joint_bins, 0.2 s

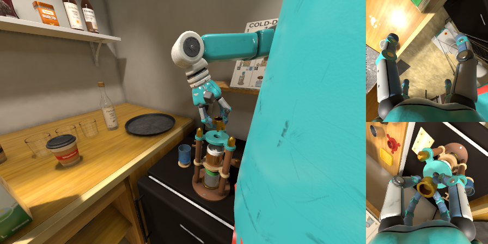R joints 21 84 -31 132 89 -111 67, 219 -432 285, -41 -24 -88, 90 -30 -33, 35, tips 0 -24 122, 24 0 123, 0 24 123, -24 0 123. L joints 91 38 -66 86 -84 99 -23, 479 104 426, 0 0 -100, 0 -100 0, 126, tips 0 73 123, 73 0 123, 0 -73 123, -73 0 123. Torso joints 665. Base. Head -58 25. Camera 126 -78 442, 48 -77 -42, -85 -53 0

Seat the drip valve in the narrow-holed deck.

131 125 125 126 127 127 129 41 128 128 128 128 128 128 128 128 128 128 128 128 127 128 128 127 127 127 127 255 128 128 128 128 128 128 128 128 128 128 128 128 129 128 128 128 128 128
